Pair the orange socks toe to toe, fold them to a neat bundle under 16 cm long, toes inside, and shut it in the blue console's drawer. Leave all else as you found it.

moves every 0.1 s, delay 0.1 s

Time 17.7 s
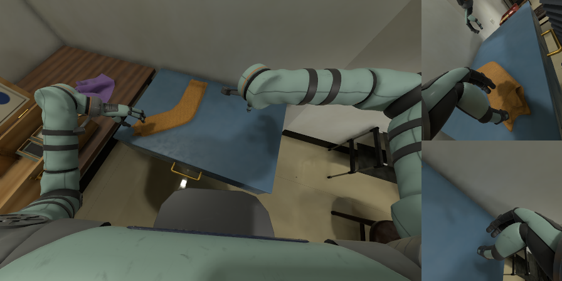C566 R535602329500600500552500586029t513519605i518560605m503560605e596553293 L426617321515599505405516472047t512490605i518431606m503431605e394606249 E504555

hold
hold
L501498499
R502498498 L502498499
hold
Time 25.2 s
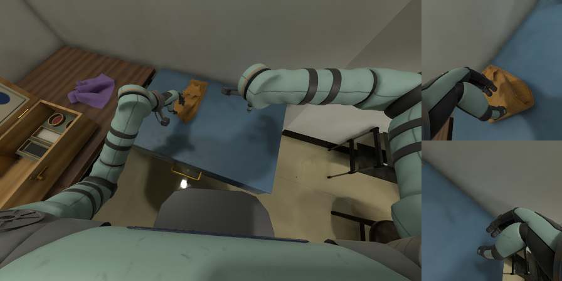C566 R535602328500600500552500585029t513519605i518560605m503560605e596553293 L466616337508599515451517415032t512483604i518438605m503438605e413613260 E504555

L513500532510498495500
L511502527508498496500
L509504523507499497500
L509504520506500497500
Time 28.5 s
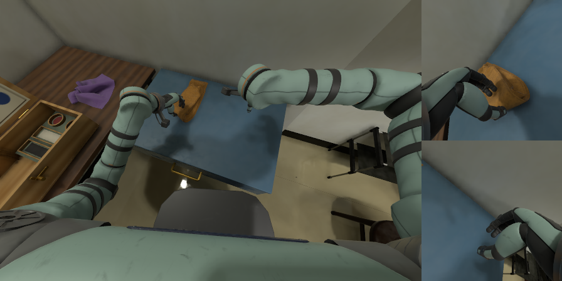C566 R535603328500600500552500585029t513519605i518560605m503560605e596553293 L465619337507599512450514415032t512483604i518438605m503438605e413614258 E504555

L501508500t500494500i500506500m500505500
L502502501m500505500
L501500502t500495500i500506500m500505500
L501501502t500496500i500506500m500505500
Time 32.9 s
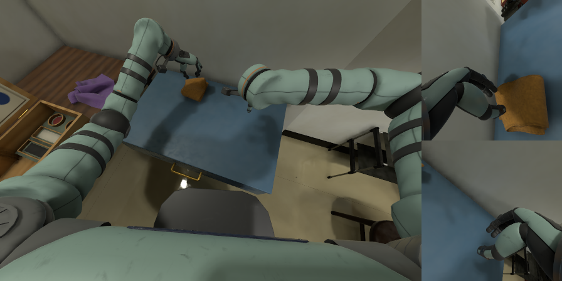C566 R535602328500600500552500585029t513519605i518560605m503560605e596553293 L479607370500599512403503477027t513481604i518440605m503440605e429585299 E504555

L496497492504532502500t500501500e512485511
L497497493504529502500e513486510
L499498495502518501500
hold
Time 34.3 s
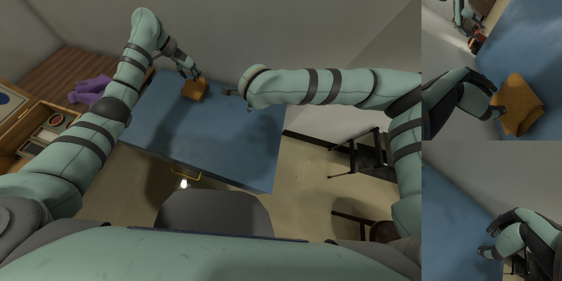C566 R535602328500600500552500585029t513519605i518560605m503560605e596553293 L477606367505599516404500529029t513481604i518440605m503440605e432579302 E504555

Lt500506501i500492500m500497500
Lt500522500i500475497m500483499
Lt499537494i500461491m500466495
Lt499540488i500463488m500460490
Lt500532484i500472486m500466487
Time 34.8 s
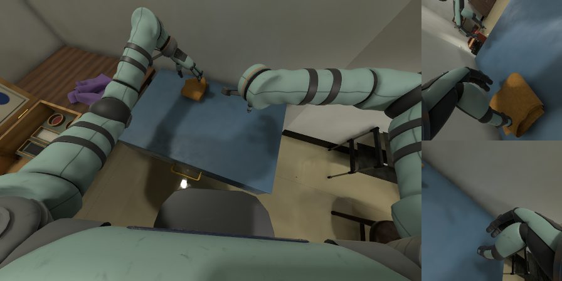C566 R535602328500600500552500585029t513519605i518560605m503560605e596553293 L477606367505599516404500529079t512506604i518411602m503418604e432579302 E504555

Lt500517488
Lt501507493m500489493
Lt501503497
L501500499t500498502i500502502m500502502
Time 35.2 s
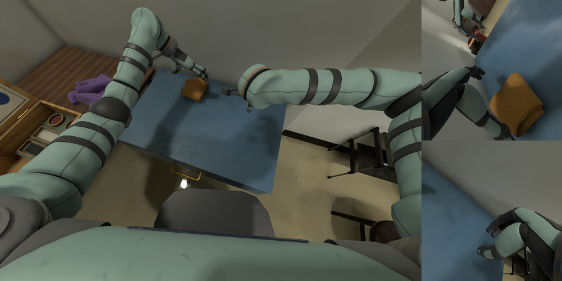C566 R535602328500600500552500585029t513519605i518560605m503560605e596553293 L477606367505599516404500529080t513530590i518391590m503390592e432579302 E504555

L504508504500500501500t500498501i500501501m500502501
L508516509t500495504i500503502m500503502
L508522508t500499501i500501500m500501500
L506526506501499500500t500497502i500503502m500502501
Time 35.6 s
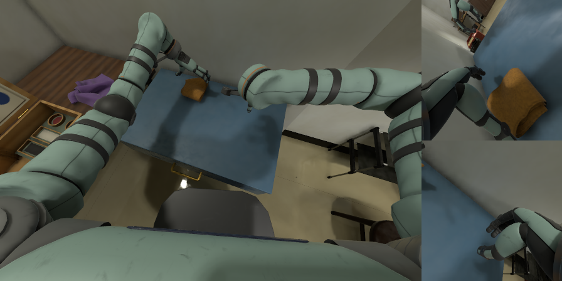C566 R535602328500600500552500585029t513519605i518560605m503560605e596553293 L479612370505599516404500529080t513528592i518393592m503392593e436578304 E504555

L503527502t500501500i500500501m500501501
L500526499t500499501
L500522498t500495503i500504502m500503501
L500516498t500501499i500501500m501500500
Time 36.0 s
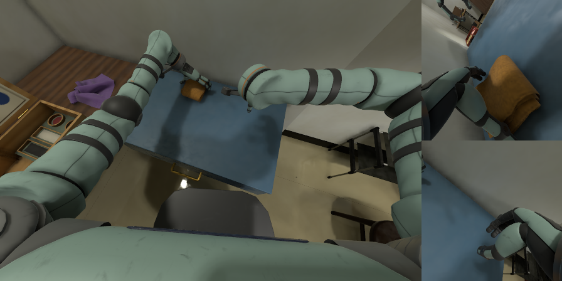C566 R535602328500600500552500585029t513519605i518560605m503560605e596553293 L481624372505599516404500529080t513527593i518393593m503393594e440578303 E504555

L500507498m500499500
Li500498499
Lm500499500
Lt500499501i500501501m500503502
Lt500493505i500507505m500508506
Lt500489507i500511508m500512508
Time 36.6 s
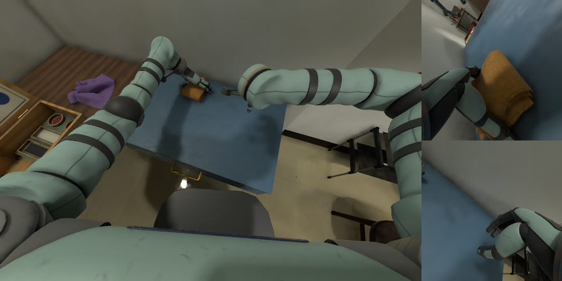C566 R535602328500600500552500585029t513519605i518560605m503560605e596553293 L481628372505598517404500529080t513527592i518394593m503393594e441578303 E504555

L499498498t500490507i500511508m500513508
Lt500492505i500511508m500514508
Li500513507m500515506
Lt500495502i500515505m500516504
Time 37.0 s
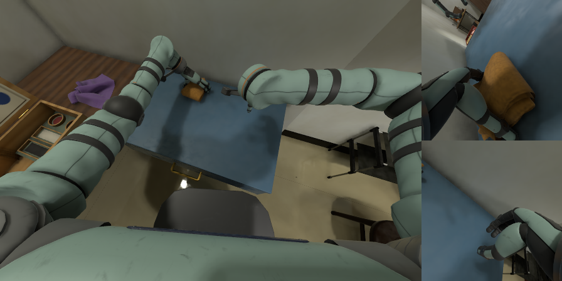C566 R535602328500600500552500585029t513519605i518560605m503560605e595553293 L481627372506598517404501529080t512519599i517402600m503399601e441578304 E504555

Lt501495503i500516504m500517504
Lt501493504i501515503m501515503
Li501511503
Lt500489503i501507502m501511501
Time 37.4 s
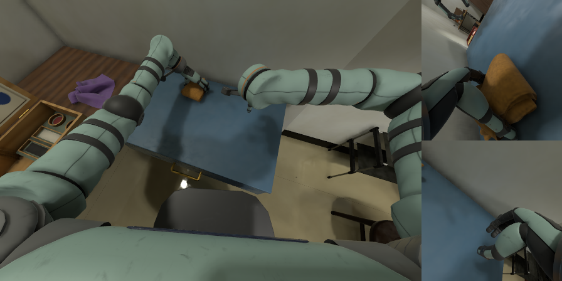C566 R535603329500600500552500585029t513519605i518560605m503560605e595553294 L481626373507598517404502529080t513515602i517410603m502409604e441578305 E504555

Lt500486502m501510501
Lt500487502i501507502
Lt500489502m501511501
Lt501489501m501515501
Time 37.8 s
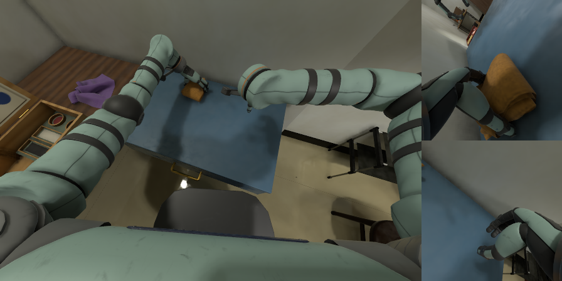C566 R535602329500600500552500585029t513519605i518560605m503560605e595553294 L481626373506598517404501528080t512509603i517411603m503414604e441578305 E504555

Lt501485501
Lt501484501m501514501
L498507498t502485501i500509502m500513501
Lt502486501i500514502m500512501
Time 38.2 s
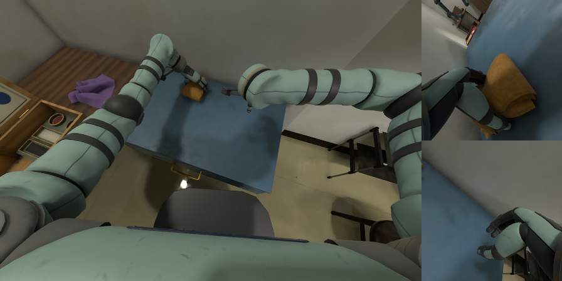C566 R535602329500600500552500585029t513519605i518560605m503560605e595553294 L481625373505598517404500528071t511502604i518413604m503423605e441577305 E504555

Lt502486500i500516501m500512500
Lt502486500i500516501m501512500
Lt503486500i500515501m501512500
Lt503486500i501516501m500505500
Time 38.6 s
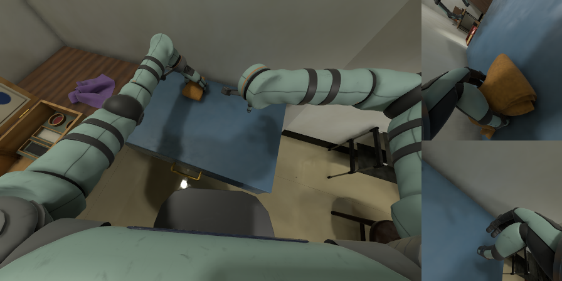C566 R535602329500600500552500585029t513519605i518560605m503560605e595553294 L481625373506598517404500529057t510496604i517417604m503435605e441577305 E504555

Li501516501m500505500
Lt503487500i501516501
Lt503488500i501516501
Lt503488500
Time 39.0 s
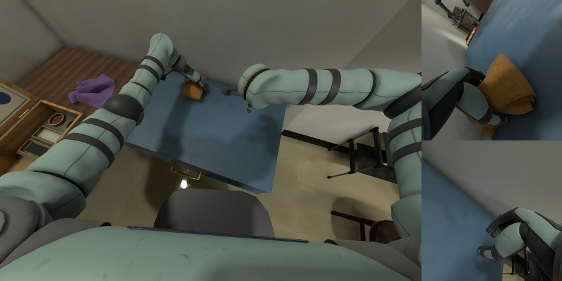C566 R535602329500600500552500585029t513519605i518560605m503560605e595553294 L481625373506598517404500529048t510492604i517420604m503442605e441577305 E504555

Lt503488500
Lt503488500
hold
Lt503495500
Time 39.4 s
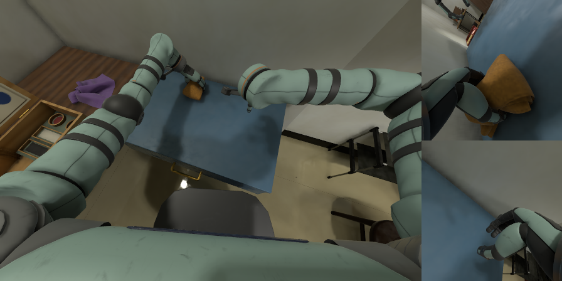C566 R535602329500600500552500585029t513519605i518560605m503560605e595553294 L481625373506598517404501528043t510488605i517423605m503443605e441577305 E504555

Lt503494500i501502501
Li501501500
hold
Lt503495500i501501500
Lt503495500
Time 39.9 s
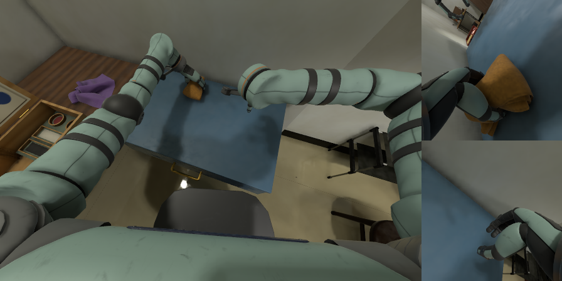C566 R535602329500600500552500585029t513519605i518560605m503560605e595553294 L481625373505598517404500528039t510484605i517422605m503443605e441577305 E504555

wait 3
Lt503495500
Lt503496500i501505501m500501500
Lt503490498i500509501m500504499
Lt503484496i500513500m500506498
Lt504482496i500514500
Lm500504499
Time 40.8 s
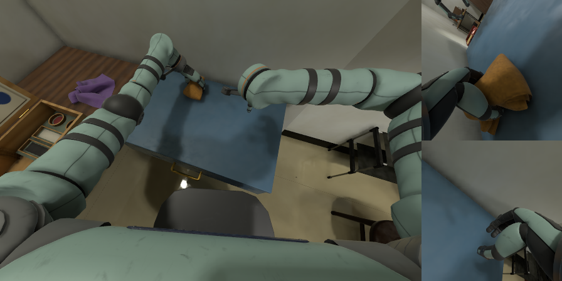C566 R535602329500600500552500585029t513519605i518560605m503560605e595553294 L481625373506598517404501529028t512476603i517423605m503446604e441577305 E504555

Lt502492498i501514500m500504499
L497506499t501495499i501515500m500504499
Lm500504499
L497504499t500496499
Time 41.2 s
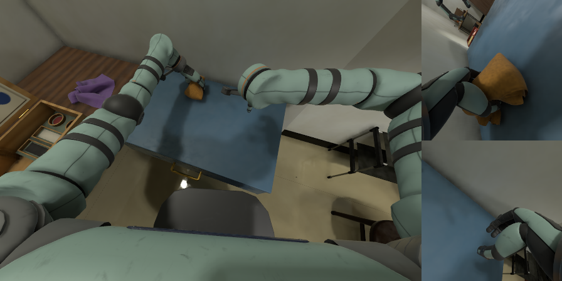C566 R535602329500600500552500585029t513519605i518560605m503560605e595553294 L481625373507598516404502529018t514468601i517425605m503449604e441577305 E504555

Lt500495499i501515500m500504500
L496503498m500504499
L496503498
L497502499t500495498i500512499m500505498
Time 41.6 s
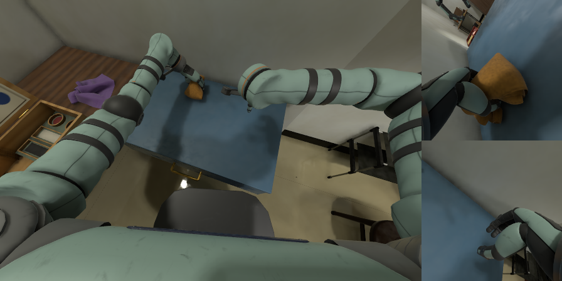C566 R535602329500600500552500585029t513519605i518560605m503560605e595553293 L481625372506598516404501529013t514466602i517431605m503450604e440578304 E504555

Lt500497499i500509499m501504499
L498501498t500500501i500506500
Lt499502501i501502500m500503500
L498500498t499503501m500503500
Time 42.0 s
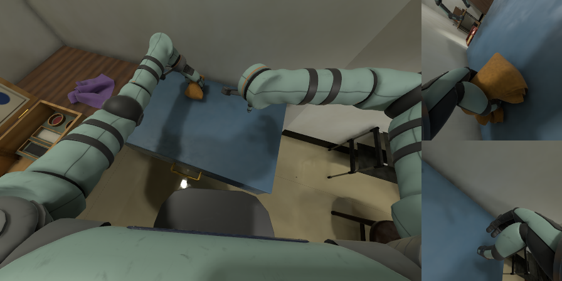C566 R535602328500600500552500585029t513519605i518560605m503560605e595553293 L481625372506598517404501529011t514467602i517436605m504451605e440578304 E504555

Li501501500
L498500498t499502501i501500501
Lt499502501
L499499498m500501500
Lm500501500
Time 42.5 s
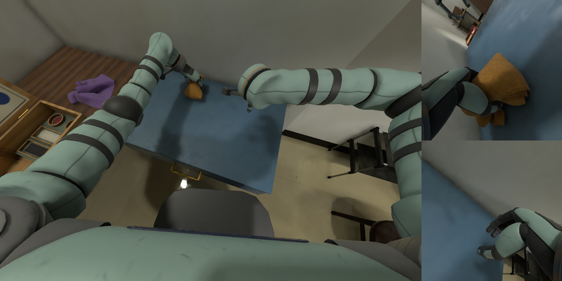C566 R535602328500600500552500585029t513519605i518560605m503560605e595553293 L481625372505598517404500528015t513472604i517435606m504452605e440578304 E504555

hold
Lm500502500
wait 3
L499499497
hold
L499499498
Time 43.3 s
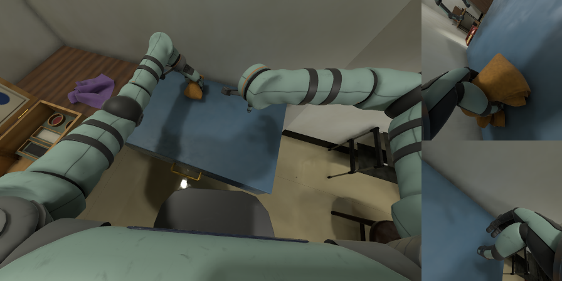C566 R535602328500600500552500585029t513519605i518560605m503560605e595553293 L481624372505598517404500528016t513472604i518435606m503453606e440578303 E504555

hold
hold
L499497498
L499488497
L499477496
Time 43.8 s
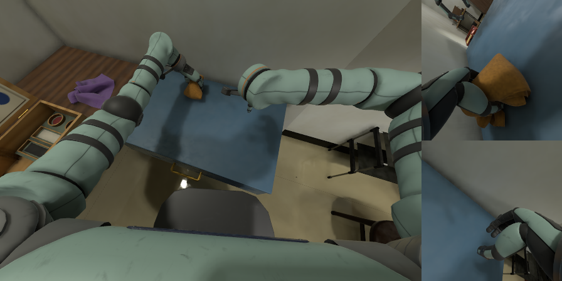C566 R535602328500600500552500585029t513519605i518560605m503560605e595553293 L481624372505598517404500529016t513472604i518435606m503453606e440578304 E504555

L496465495
L491458494
L478464492500499500500
L464475490500498500500
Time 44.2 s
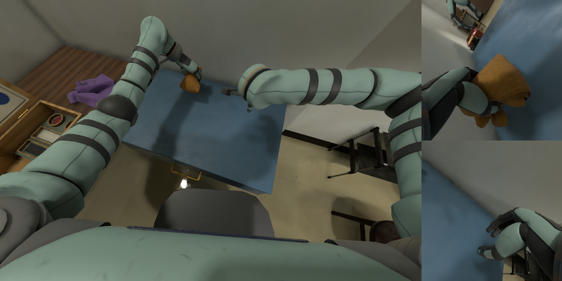C566 R535602328500600500552500585029t513519605i518560605m503560605e595553293 L479611371504598517404499528016t513473604i518435606m503453606e436578303 E504555

L455485489499498500500
L452491489499498500500
L452493489500498499500
L454493489500498500500
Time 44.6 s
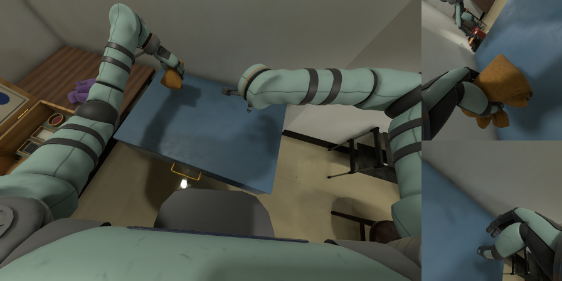C566 R535602328500600500552500586029t513519605i518560605m503560605e596553293 L461603367504598517403499525016t513473604i518435606m503453606e422580300 E504555

L460494491499498500500
L469494493499498500500
L483496495
hold
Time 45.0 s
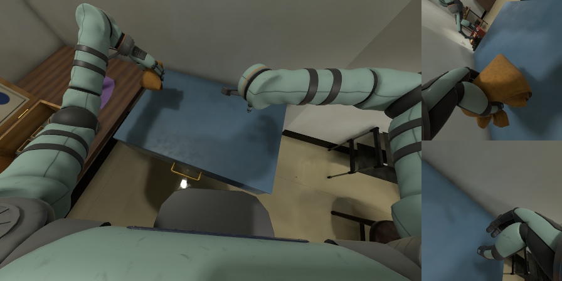C566 R535602328500600500552500586029t513519605i518560605m503560605e596553293 L443601363504598517403500522016t513473604i518435606m503453606e410579296 E504555

hold
hold
hold
hold
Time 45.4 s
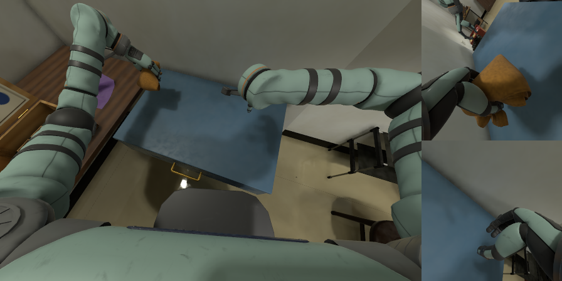C566 R535602328500600500552500585029t513519605i518560605m503560605e596553293 L442601363504598517402500522016t513473604i518435606m503453606e409579295 E504555

hold
L501498499
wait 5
B496501499
B491503498
B491502498
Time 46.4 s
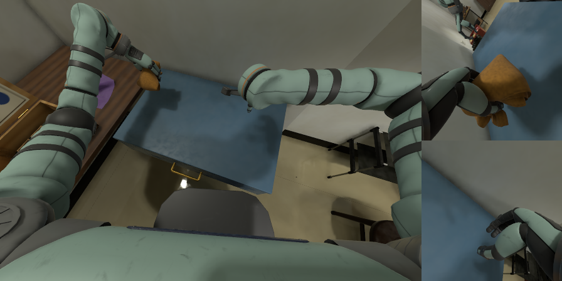C566 R535603328500600500552500585029t513519605i518560605m503560605e596553292 L442601363504599517402500522016t513473604i518435606m503453606e409579295 E504555

B494501499
B490503499
B481506497
B472508494
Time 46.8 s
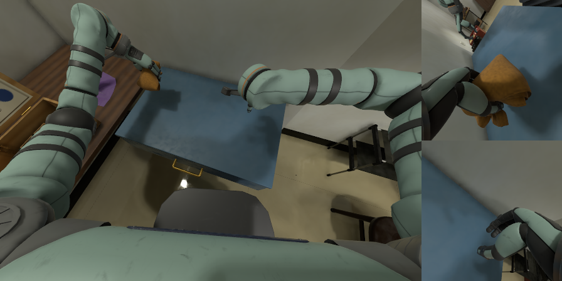C566 R535603328500600500552500585029t513519605i518560605m503560605e595553293 L442601363504599517402500522016t513473604i518435606m503453606e409579295 E504555

B463510492
B455513491
B448515491
B443516489
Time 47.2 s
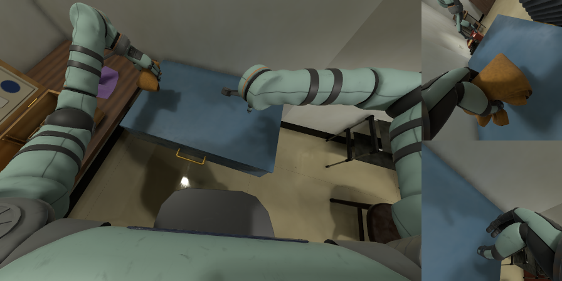C566 R535602327500600500552500585029t513519605i518560605m503560605e595552289 L442601362503599517402500522016t513473604i518435606m503453606e407579291 E504555

B439517488
B437518488
B437519488
B438519488
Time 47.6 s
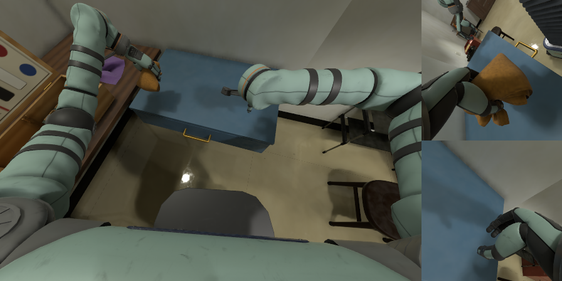C566 R535602328500600500552500586029t513519605i518560605m503560605e596553293 L442601363504599517402500522016t513473604i518435606m503453606e409579295 E504555

B440517489
B444516490
B449515490
B457512491
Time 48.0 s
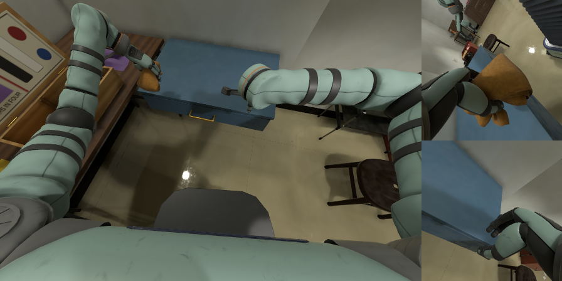C566 R535602329500600500552500585029t513519605i518560605m503560605e596553294 L442601363504598517402500522016t513473604i518435606m503453606e409579296 E504555

B465510493
B474508495
B483505497
B493502499
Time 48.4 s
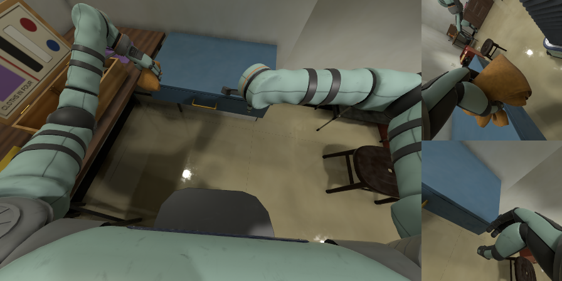C566 R535602329500600500552500585029t513519605i518560605m503560605e596553294 L442601364504598517402500522016t513473604i518435606m503453606e410579297 E504555

hold
hold
hold
hold
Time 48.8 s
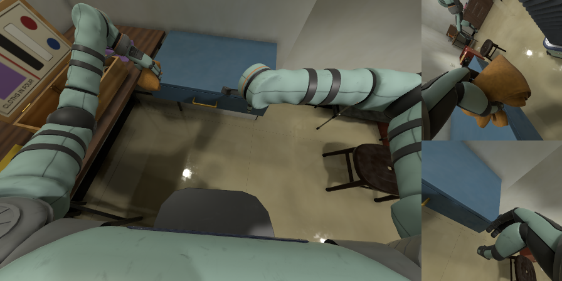C566 R535603328500600500552500585029t513519605i518560605m503560605e596553293 L442601363504599517402500522016t513473604i518435606m503453606e409579295 E504555

hold
hold
hold
hold
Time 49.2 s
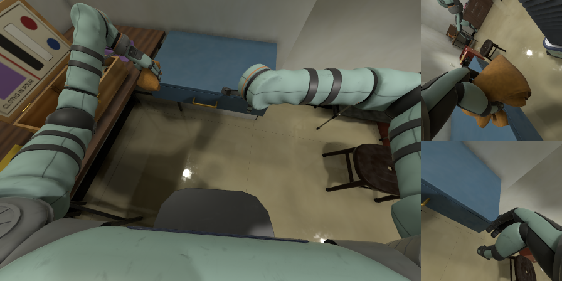C566 R535602328500600500552500586029t513519605i518560605m503560605e596553293 L442601363504598517402500522016t513473604i518435606m503453606e409579295 E504555

hold
hold
hold
hold
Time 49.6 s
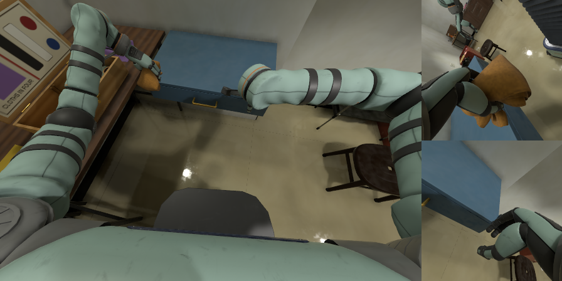C566 R535602328500600500552500585029t513519605i518560605m503560605e596553293 L442601363504598517402500522016t513473604i518435606m503453606e409579295 E504555

hold
hold
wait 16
R487503503504497499500
R472509508508495497500
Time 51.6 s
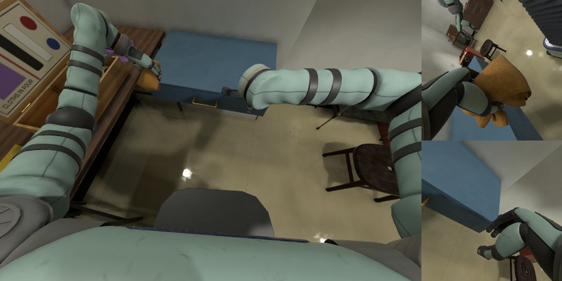C566 R534603329500600501551499586029t513519605i518560605m503560605e596553293 L442601363504598517402500522016t513473604i518435606m503453606e409579295 E504555

R461513512510493496500
R454515514512491495500
R452516514514491495500
R452517513514491495500
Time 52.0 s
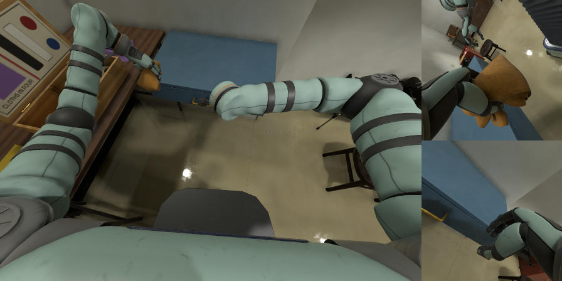C566 R516609335506598517541482590029t513519605i518560605m503560605e581560298 L442601363504598517402500522016t513473604i518435606m503453606e409579295 E504555

R452517513514491496500
R453517515514491496500
R458521517512491496500e456507498
R465525519511492497500e460504496
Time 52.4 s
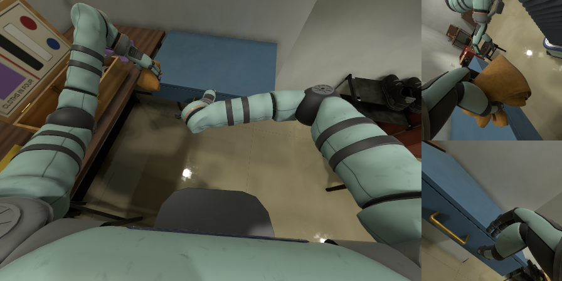C566 R496618343510593536527462589029t513519605i518560605m503560605e560568300 L442601363504598517402500522016t513473604i518435606m503453606e409579295 E504555

R479529522508494498500e469507495
R493533523504497499500e478509494
R501532522502498500500e483510493
R505528520
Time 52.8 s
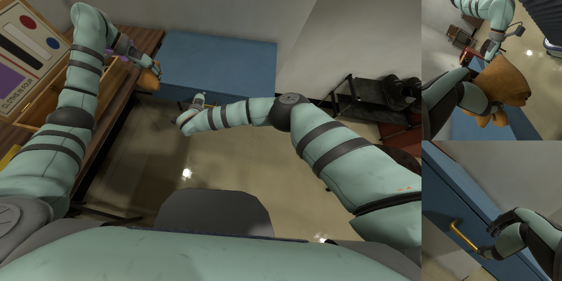C566 R488631353511588546520453586029t513519605i518560605m503560605e546571297 L442601363504598517402500522016t513473604i518435606m503453606e409579295 E504555

R505523516
R504519512
R504517509
R503514507
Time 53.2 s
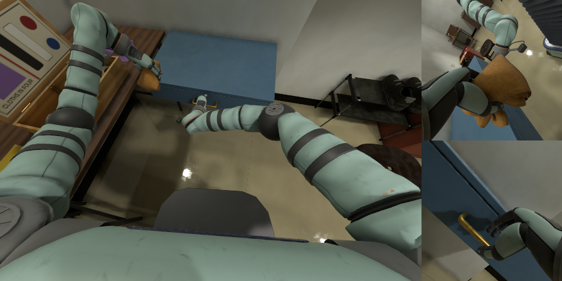C566 R489642360510588546519453586029t513519605i518560605m503560605e540576294 L442601363504598517402500522016t513473604i518435606m503453606e409579295 E504555

R503508504
hold
hold
Rt500504500i500498500m500497500
Rt500506500i500495500m500495500
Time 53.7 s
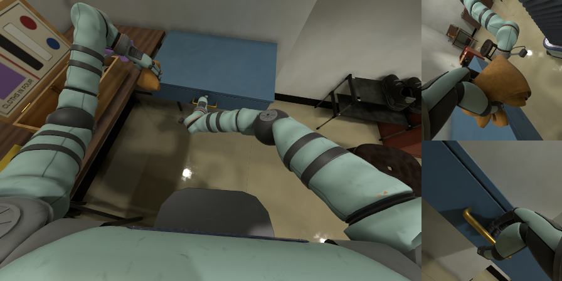C566 R490646362510588546519453586029t513519605i518560605m503560605e537578292 L442601363504598517402500522016t513473604i518435606m503453606e409579295 E504555

Rm500495500
Rt500505500i500495500m500495500
Rt500505500i500495500m500495500
Rt500505500i500495500m500495500
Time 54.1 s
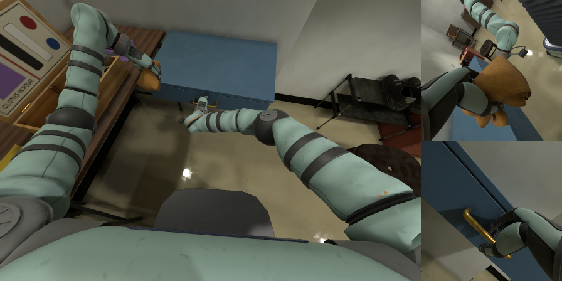C566 R490646362510588546519453586019t513524605i518556605m503555605e537578292 L442601363504598517402500522016t513473604i518435606m503453606e409579295 E504555

Rt500505500i500495500m500494500
Rt500505500i500499500m500500499
Rt500505500
Rt500505500i500501500m500501499
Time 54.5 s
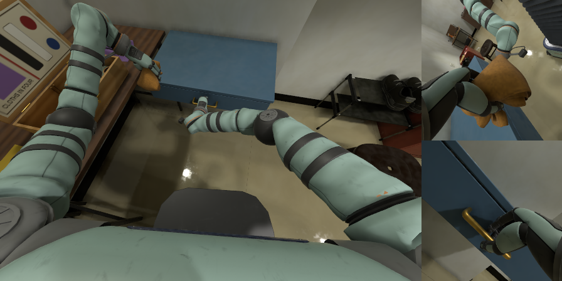C566 R490646362510588546519453586010t513529605i518552606m503552606e537578292 L442601363504598517402500522016t513473604i518435606m503453606e409579295 E504555

Rt500505500
Rt500505498i500495498m500498499
Rt501514494i499488496m500494498
Rt503523488i499482493m501491496
